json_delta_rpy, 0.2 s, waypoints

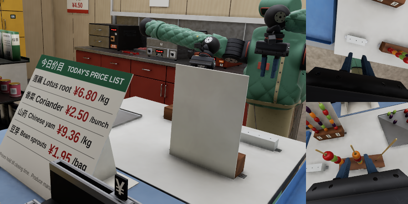R 664 -262 208, 71 -5 -71, -8 -100 0, 41. L 745 58 289, 0 0 -100, -16 -99 0, 28. Base. Camera 1923 207 476, -84 -46 -28, -49 87 5

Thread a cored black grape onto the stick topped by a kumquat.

{"right": {"position": {"x": -20.6, "y": -14.7, "z": 37.2}, "rotation": {"roll": 0.1, "pitch": 0.0, "yaw": -0.8}}, "left": {"position": {"x": -0.8, "y": 0.0, "z": 0.7}}, "base": {"forward": 0.1, "left": 0.1, "turn_left": 0.0}}
